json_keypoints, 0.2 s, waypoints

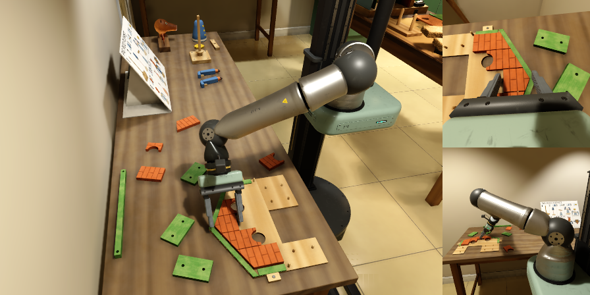R 432 -522 33, 65 0 -76, 0 -100 0, 66. Base. Camera 926 -638 690, -76 16 -63, 21 98 0
{"arm": {"points": [353.5, -522.2, 124.0, 431.7, -479.3, 32.8, 431.9, -565.6, 33.2]}, "base": [0.0, 0.0, 0.000]}

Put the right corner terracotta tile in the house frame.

{"arm": {"points": [349.4, -521.6, 145.9, 427.9, -479.4, 54.8, 427.4, -565.7, 55.2]}}
